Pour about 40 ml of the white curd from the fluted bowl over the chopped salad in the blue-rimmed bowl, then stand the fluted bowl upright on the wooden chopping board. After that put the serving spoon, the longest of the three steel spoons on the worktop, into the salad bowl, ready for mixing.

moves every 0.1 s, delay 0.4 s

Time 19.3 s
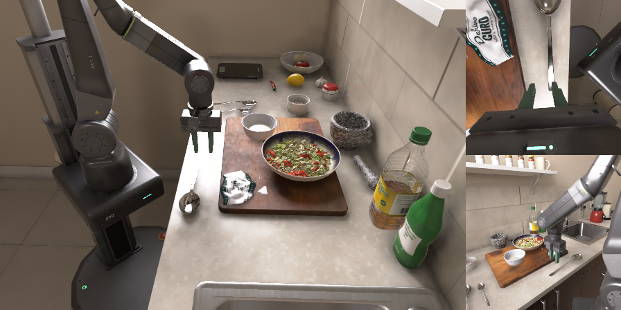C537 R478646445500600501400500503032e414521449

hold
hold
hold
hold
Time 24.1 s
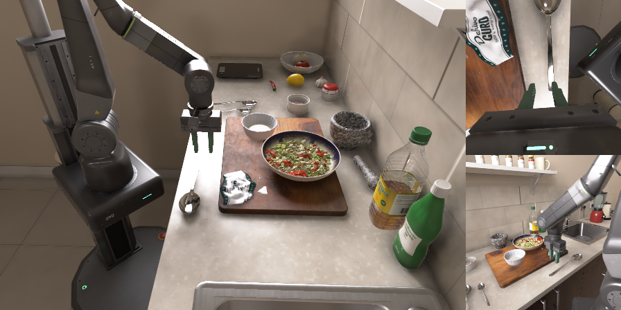C537 R478646445500600501400500503032e414521449

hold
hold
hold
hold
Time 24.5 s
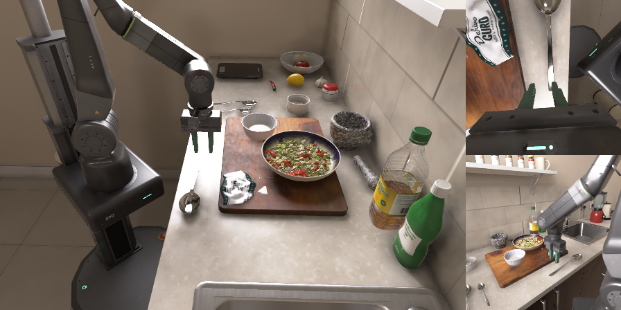C537 R478646445500600501400500503032e414521449

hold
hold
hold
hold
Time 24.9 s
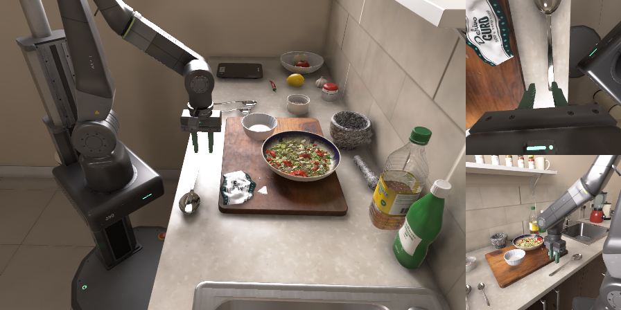C537 R478646445500600501400500503032e414521449

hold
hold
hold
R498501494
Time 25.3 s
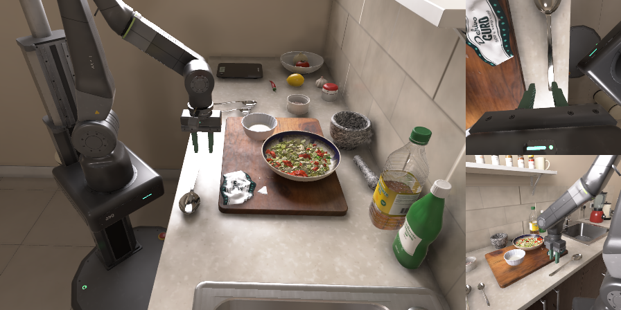C537 R478646445500600501400500503032e414521449

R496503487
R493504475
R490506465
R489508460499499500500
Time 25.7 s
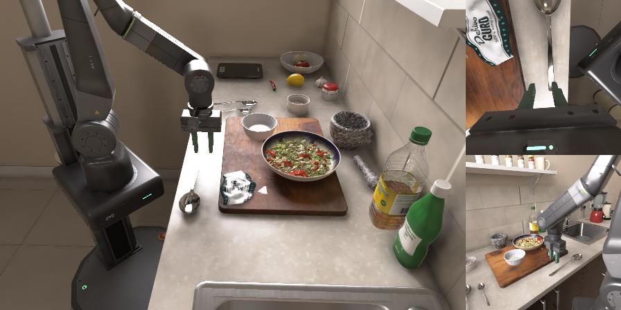C537 R478646445500600501400500503032e414521449

R489512462
R492519474
R496524487
R499522495
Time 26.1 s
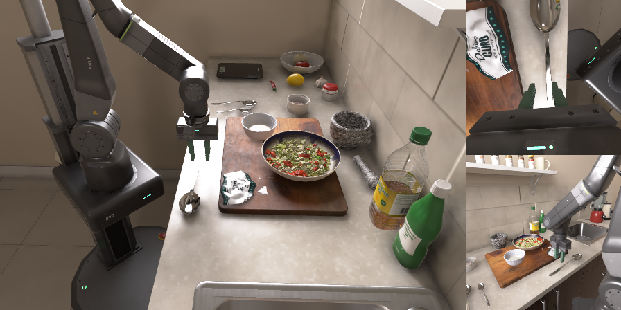C537 R476648435500600501400500503032e414521447

R499515499
R499507500
R499502500500500500500
hold
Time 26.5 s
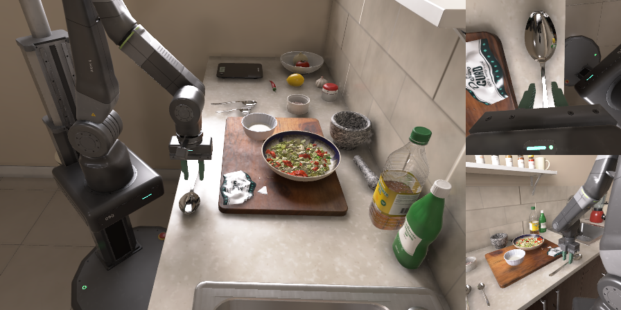C537 R473655424500600500400500502032e422522445

R500500500500500500468
hold
hold
hold
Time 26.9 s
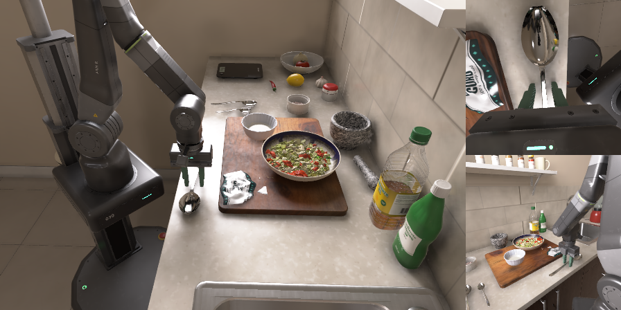C537 R472660423500600500400500502032e427523444

hold
hold
hold
hold
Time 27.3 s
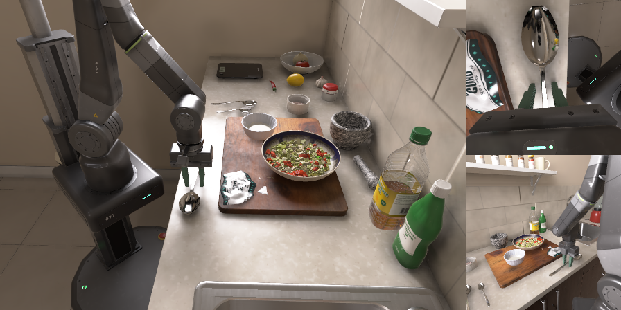C537 R473660424500600500400500502026e427523444

hold
hold
R500500500
hold
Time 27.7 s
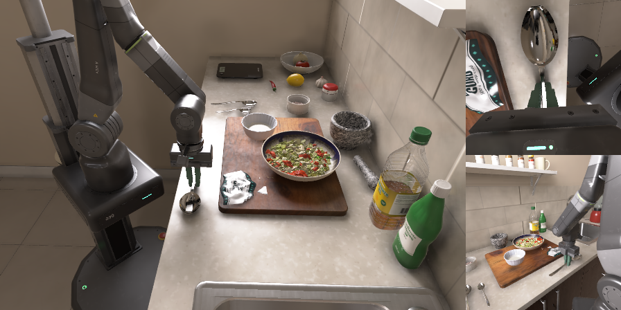C537 R473660424500600500400500502009e427523444

hold
hold
R499493500
R499484500
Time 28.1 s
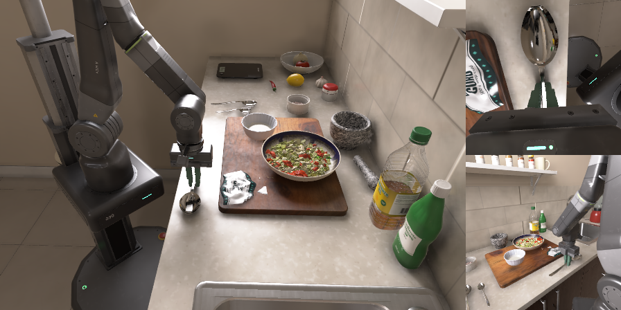C537 R473660424500600500400500502009e427523444

R500471500
R500459500
R501450501
R506449503
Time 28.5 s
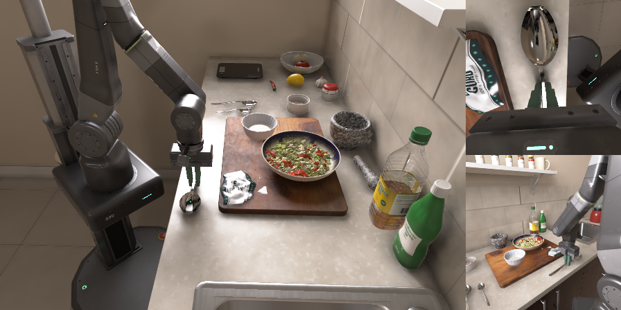C537 R473659424500600500400500502009e426523444

R521458508501501500500
R536470514502501501500
R547485518503500501500
R552496520503499500500
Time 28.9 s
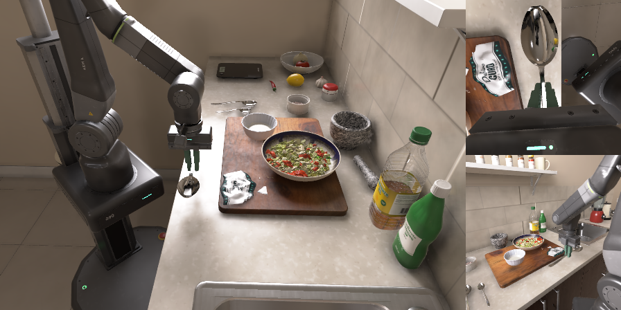C537 R473642424500600500400500503009e409520446

R553500521503500499500
R553500521503500499500
R553500520503500499500
R552500520503500499500
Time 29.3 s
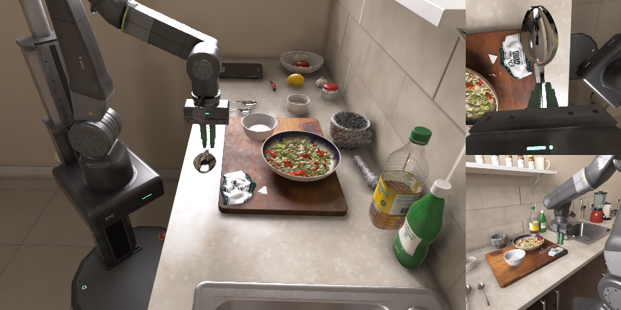C537 R487628429499600502400499503009e411520446

R552500521503500499500
R552499521503500499500
R552499521503500499500
R550500519503500499500
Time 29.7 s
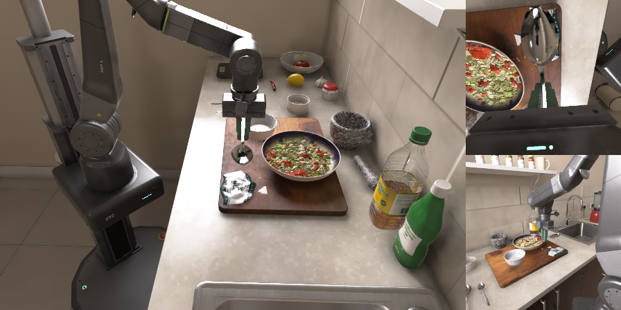C537 R510628439499600507400499503009e431524448

R546505517
R538510515502501500500
R522513510
R507512503501500499500
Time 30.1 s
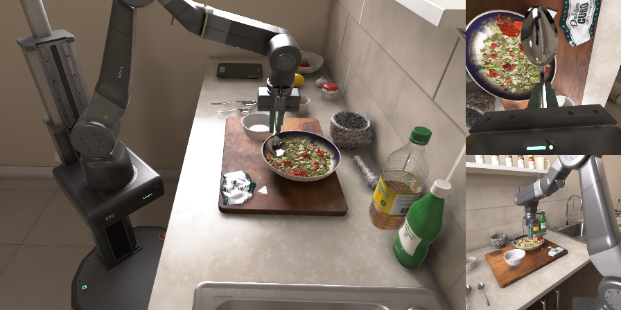C537 R534628448500599511400499503009e449531451

R499506500
R498502499
hold
hold
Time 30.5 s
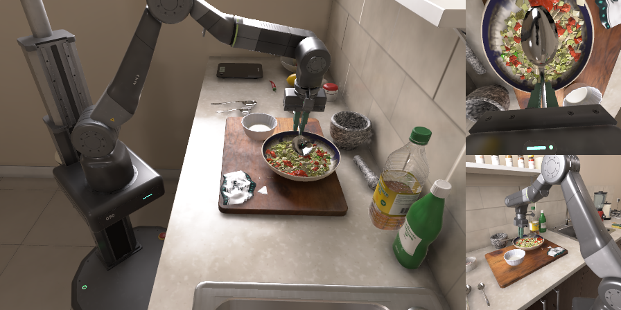C537 R550633455499599514400499504009e464540454

hold
hold
R498498500
hold
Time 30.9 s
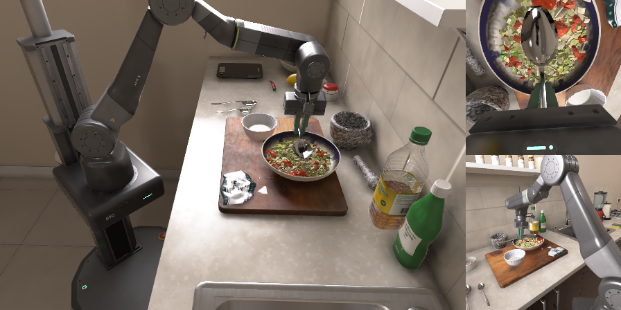C537 R550635455500599514400500503009e464541453

R498498500
hold
hold
hold
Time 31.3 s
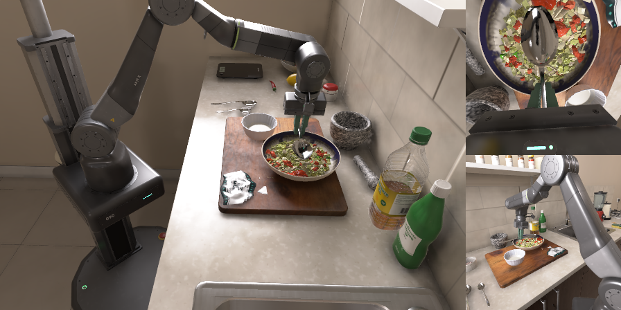C537 R550635455500599514400500503009e464541453

hold
R499500500
R499504500
R498508500
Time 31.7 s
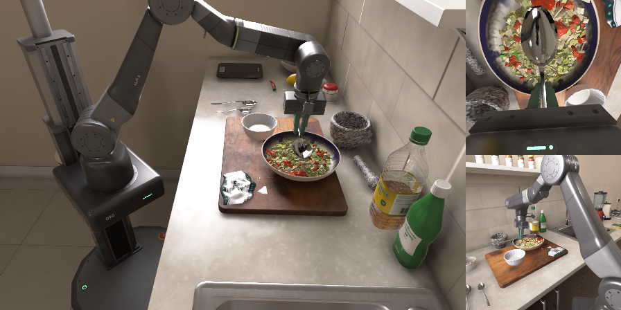C537 R550635455500599514400500503009e464540453

R498512499
R499515499
R499514500
R499510500499500500526
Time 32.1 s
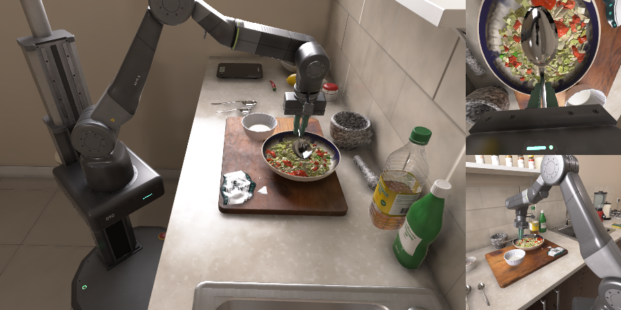C537 R550635455500599514400500503009e465541454

R498505500
hold
hold
hold
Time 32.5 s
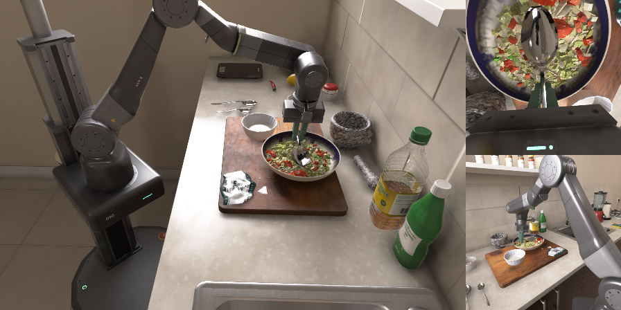C537 R550642455500599514400500503009e467542454

hold
hold
hold
R499494499
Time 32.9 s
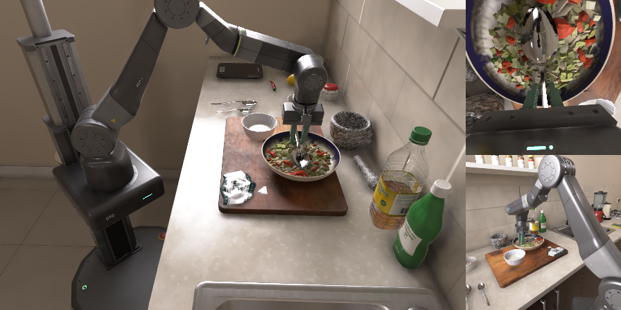C537 R550643455500599513400500503032e467543454

R499486498
R499475496501500499500
R498467495
R491461497
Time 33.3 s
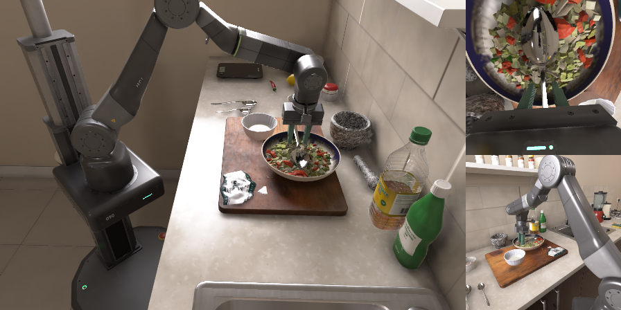C537 R550643455500599513400500503035e467543454

R482460501
R471464505
R463469507
R462473508
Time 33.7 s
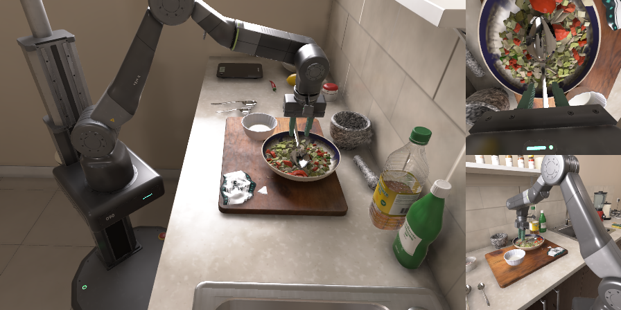C537 R550634453501599514400500503035e464540453

R467477507
R476484505
R485491503
R493496501
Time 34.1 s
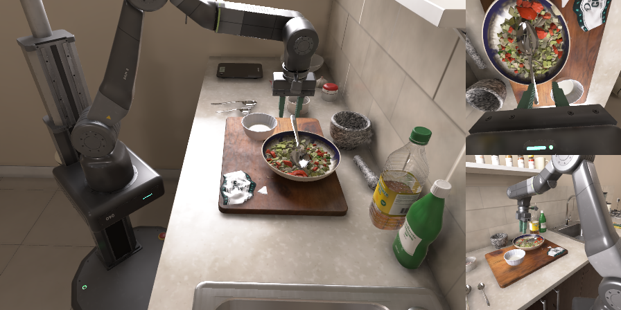C537 R539618455501599514400501503035e450532452

R497498500
hold
hold
hold
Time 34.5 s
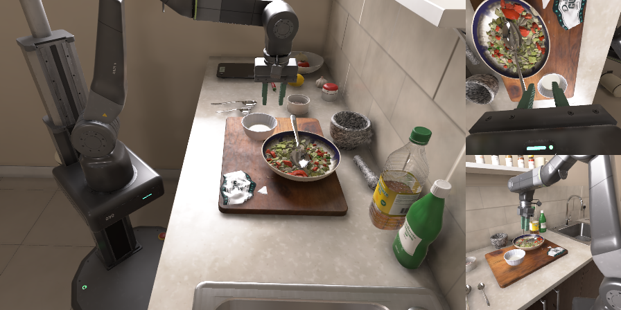C537 R528611457501599514400501503035e438527452

hold
hold
hold
hold
